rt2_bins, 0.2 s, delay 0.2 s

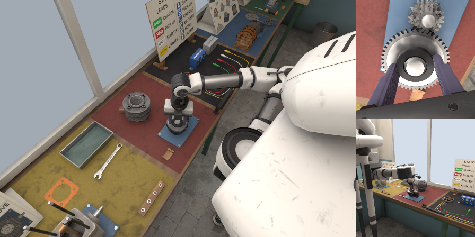R 550 -103 85, 1 0 -100, -78 -63 -1, 50. Base. Camera 234 284 808, 37 -45 -81, -73 -68 5

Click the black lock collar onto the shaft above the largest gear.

0 128 128 129 128 128 128 161 128 128 128
